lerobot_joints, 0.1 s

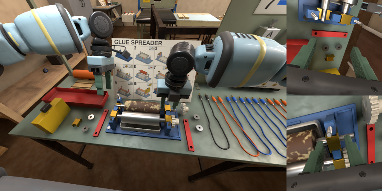R joints 133 23 -99 101 100 -84 76, 486 -70 88, 1 -1 -100, 0 -100 1, 38. L joints 135 32 -99 83 122 -107 -37, 492 188 155, -41 1 -91, -91 0 41, 64. Torso joints 375. Base. Head 6 46. Camera 206 8 428, 69 7 -72, 10 -100 0
{"right_j1.pos": 132.5, "right_j2.pos": 23.5, "right_j3.pos": -99.3, "right_j4.pos": 100.9, "right_j5.pos": 100.4, "right_j6.pos": -84.2, "right_j7.pos": 76.0, "right_grip.pos": 34, "left_j1.pos": 135.0, "left_j2.pos": 31.8, "left_j3.pos": -99.1, "left_j4.pos": 82.9, "left_j5.pos": 122.1, "left_j6.pos": -107.0, "left_j7.pos": -37.3, "left_grip.pos": 58, "t1.pos": 375.1, "forward.pos": 0.0, "left.pos": 0.0, "turn_left.pos": 0.0, "pan.pos": 5.7, "tilt.pos": 45.8}

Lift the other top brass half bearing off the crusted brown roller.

{"right_j1.pos": 132.6, "right_j2.pos": 23.5, "right_j3.pos": -99.9, "right_j4.pos": 101.1, "right_j5.pos": 100.3, "right_j6.pos": -83.6, "right_j7.pos": 76.3, "right_grip.pos": 34, "left_j1.pos": 135.2, "left_j2.pos": 32.1, "left_j3.pos": -98.9, "left_j4.pos": 83.2, "left_j5.pos": 122.0, "left_j6.pos": -106.8, "left_j7.pos": -37.0, "left_grip.pos": 58, "t1.pos": 373.8, "forward.pos": 0.0, "left.pos": 0.0, "turn_left.pos": 0.0, "pan.pos": 5.7, "tilt.pos": 45.8}
